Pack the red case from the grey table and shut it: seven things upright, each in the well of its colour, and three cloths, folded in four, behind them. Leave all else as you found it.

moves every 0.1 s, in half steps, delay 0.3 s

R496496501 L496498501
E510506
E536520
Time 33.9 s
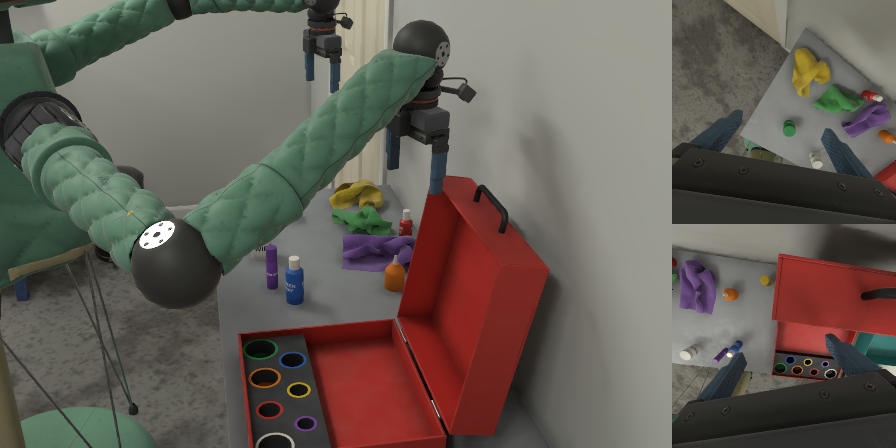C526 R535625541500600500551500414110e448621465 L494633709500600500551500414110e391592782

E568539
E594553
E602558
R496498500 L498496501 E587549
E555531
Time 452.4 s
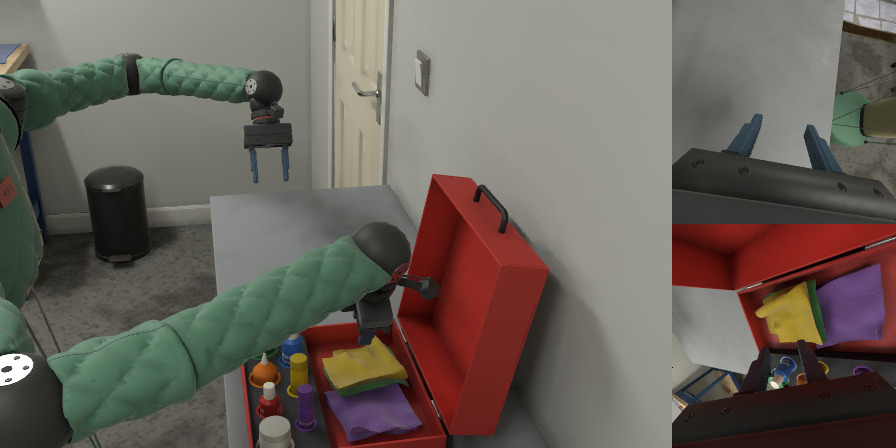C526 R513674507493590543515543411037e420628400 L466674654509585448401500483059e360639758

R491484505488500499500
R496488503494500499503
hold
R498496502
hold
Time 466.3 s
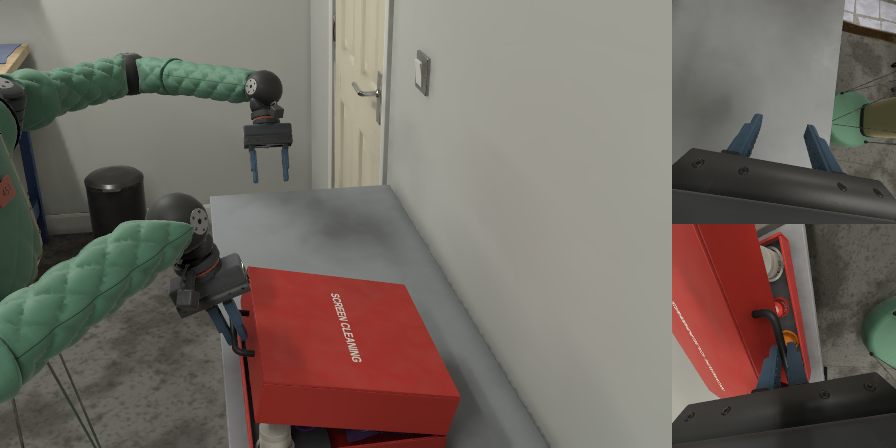C526 R465673493534594505408535483010e383623381 L466674654509585448401500483059e360639758

R490526501
R490522501
R492520501
R492518501
R494514501
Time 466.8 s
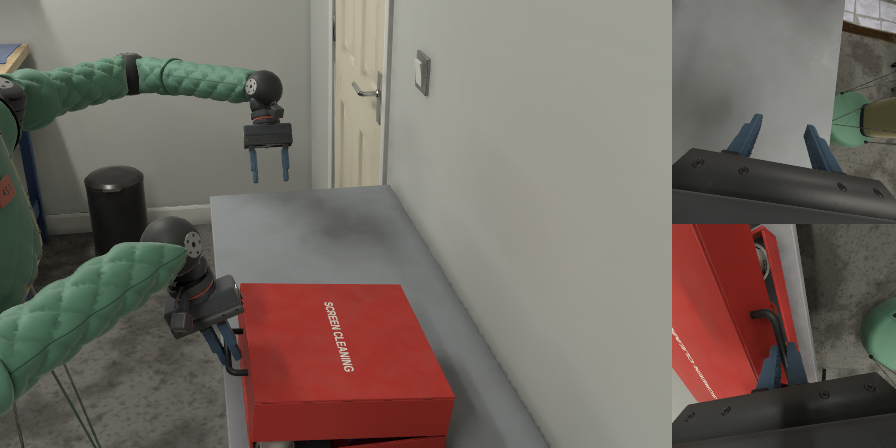C526 R462681493534594506408535483010e381625381 L466674654509585448401500483059e360639758

R494514501
R494514501
R494514501
R494514501
hold
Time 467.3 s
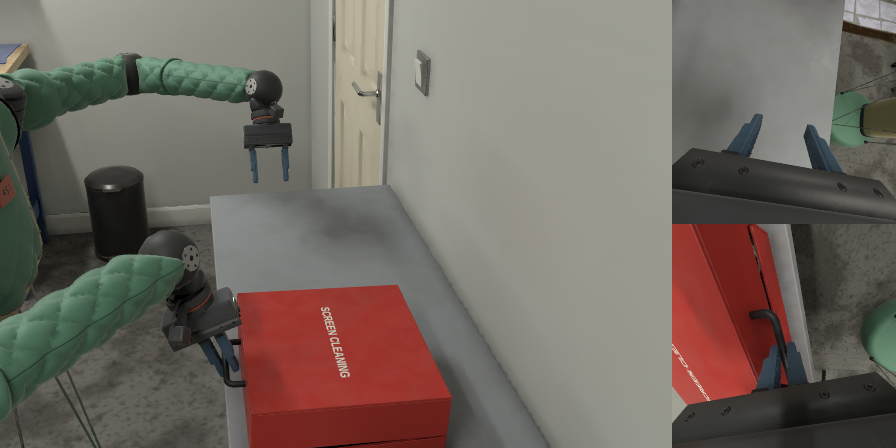C526 R461686493535594506408535484010e380626380 L466674654509585448401500483059e360639758

hold
hold
hold
hold
R498496502
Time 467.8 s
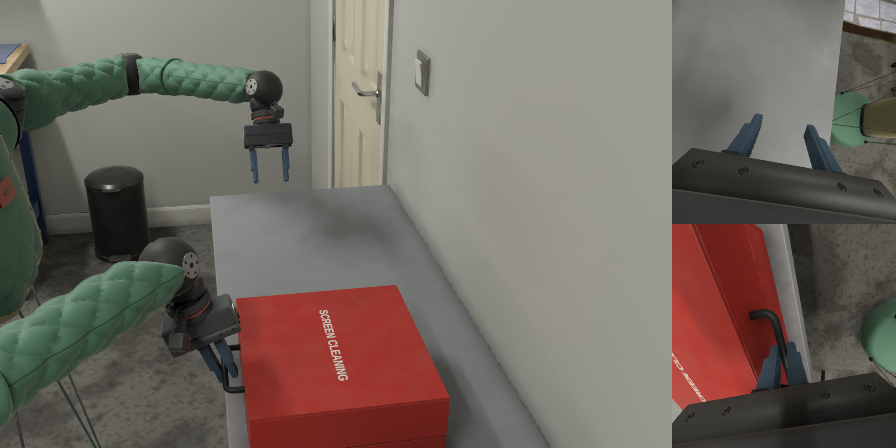C526 R461689493534594506408534483010e380626380 L466674654509585448401500483059e360640758

hold
R498500502
R498502502
R498504502
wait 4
R498502502500502502509
R498500502500502502510
R498498502500502500508
R498494500
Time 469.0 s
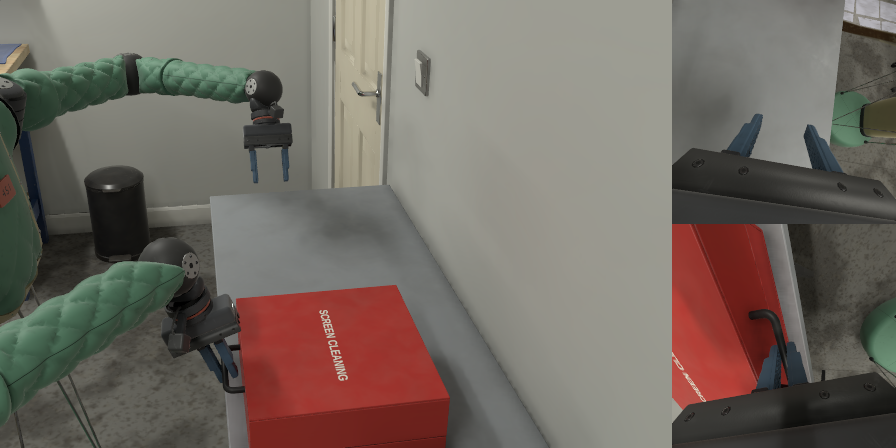C526 R461689493534594506408535484010e380626380 L466674654509585448401500483059e360640758

hold
R498494500
R496492500500500502500
R496488500500500504500
R494478499499500508500
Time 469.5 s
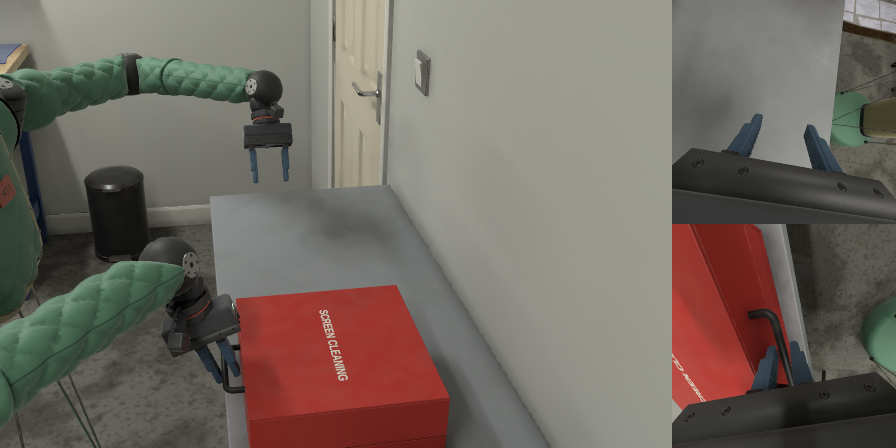C526 R461689493534594505407534484018e380626381 L466674654509585448401500483059e360639758

R492470499499500510500
R492466501499498512503
R494464503497498512509e527488509 Le508506497
R497458506496496514500
R501452508496494514510
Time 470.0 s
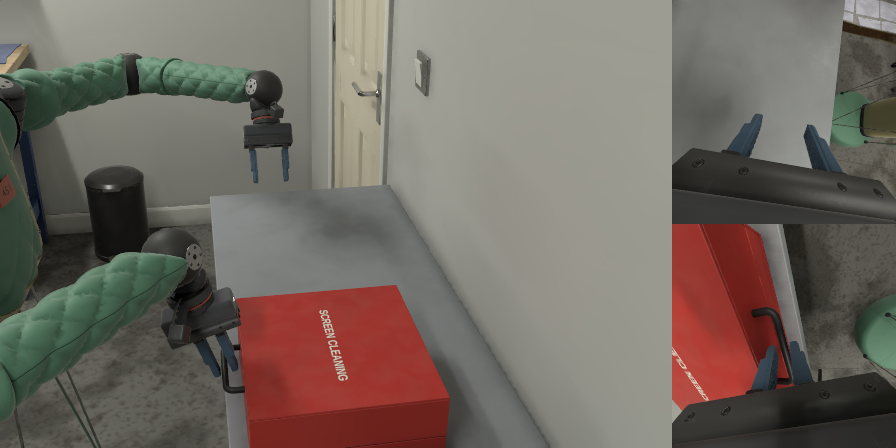C526 R460685493529596505406529484018e381625381 L466674654509585448401500483059e360639758

R503448512496492514500
R506446517496490514511
R509448523496488514500
R511450529497486512512
R513452538497484510500
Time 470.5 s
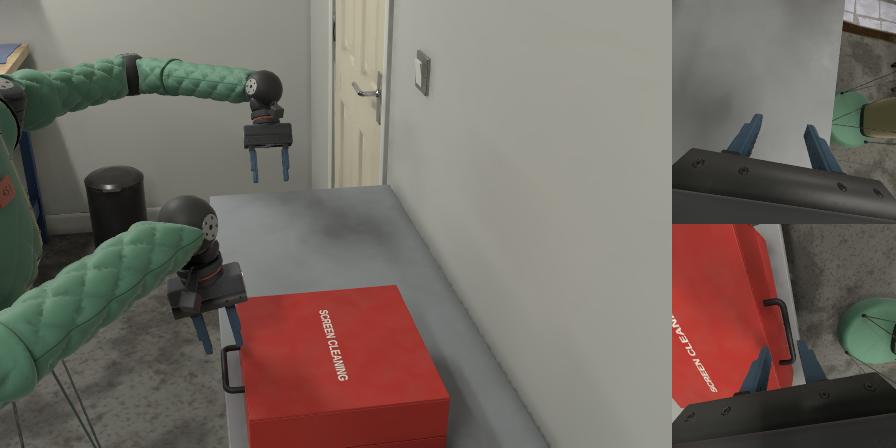C526 R460674495517598503404517479037e388622383 L466674654509585448401500483059e360640758

R515454542497484508512e572472539
R517456546497482506500 Le506496499
R517456546497482506510
R515460546497484506500 L498496500500500500500
R513464540497486506506
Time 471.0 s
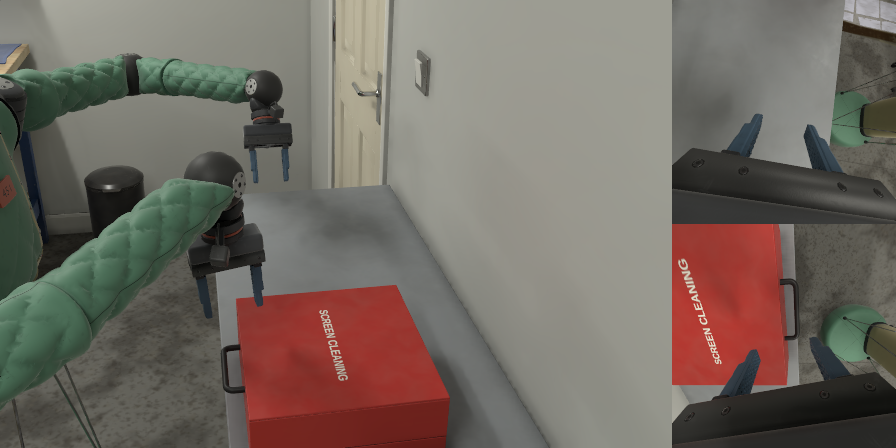C526 R463662503507600502406507466072e403618390 L466674654509585448401500483059e360640758

R512470532500488504500
R509476525500490504500
R504484517 L496496500
R501488510500496502500
hold
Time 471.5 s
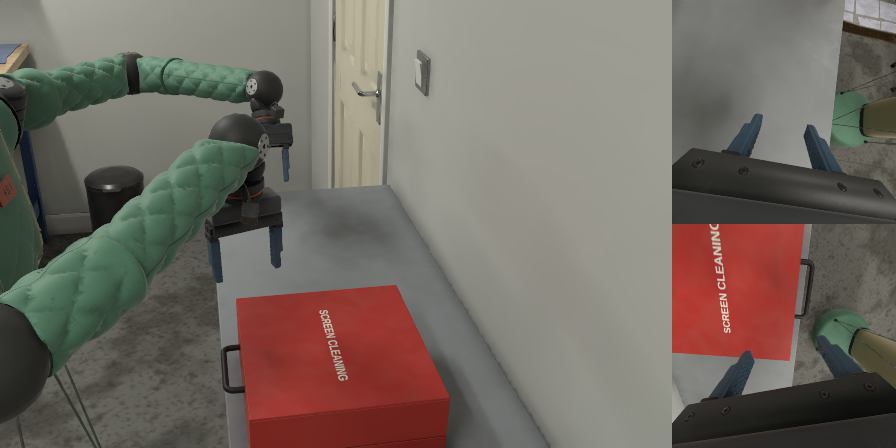C526 R468653514501600500411501454088e417611399 L466674654509585448401500483059e360639758

R498496500500500500503
R498498500
hold
hold
hold
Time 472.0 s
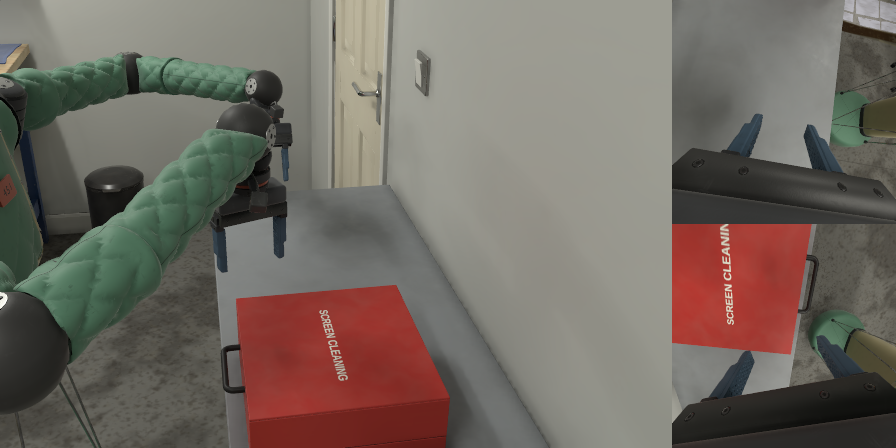C526 R469650516500600500413500451088e420610401 L465674654509585448401500483059e360639759

hold
hold
hold
hold
hold
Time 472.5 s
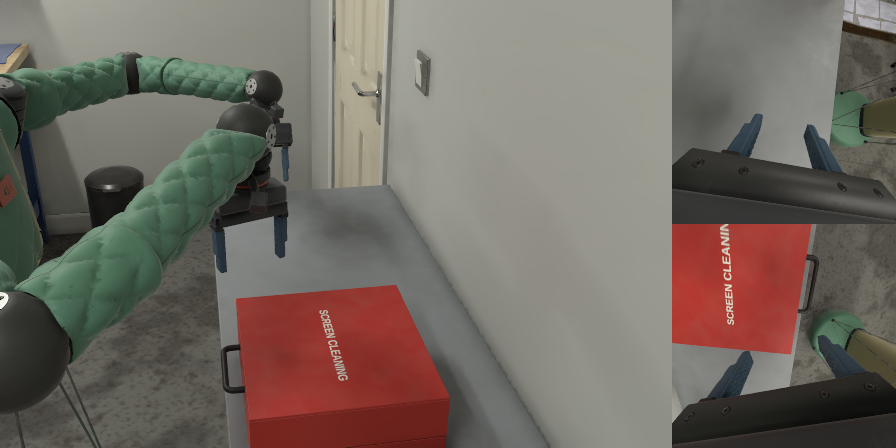C526 R469650516500600500413500451091e420610401 L466674654509585448401500483059e360639759

hold
hold
hold
hold
hold
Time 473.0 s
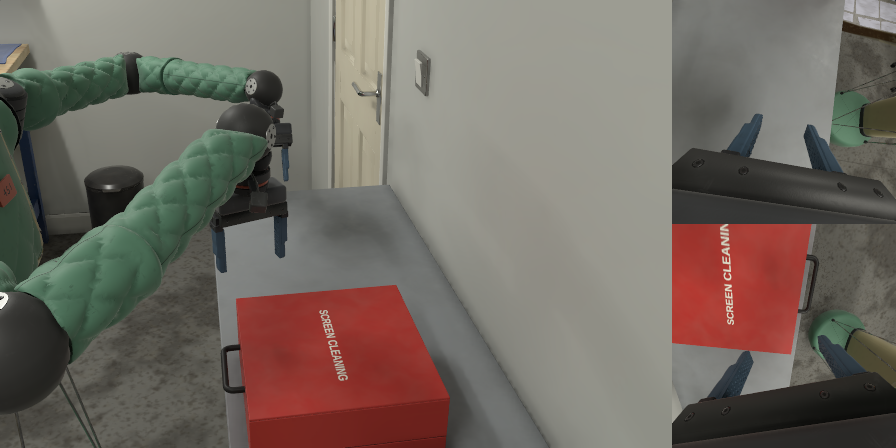C526 R469650516500600500413500451091e420610401 L466674654509585448401500483059e360639759

done
